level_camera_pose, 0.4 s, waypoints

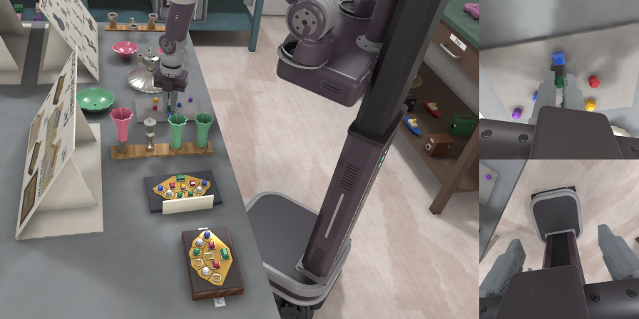R 131 573 1422, 0 100 0, 53 0 85, 94. L -106 874 1221, -1 100 0, -99 -1 12, 13. Base. Camera 906, 9 66 75, 99 -13 0
R533643605500600500553500585094 L473718555499600500401499512013 B500500500

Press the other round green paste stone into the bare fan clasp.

L475701545500600500400500509000
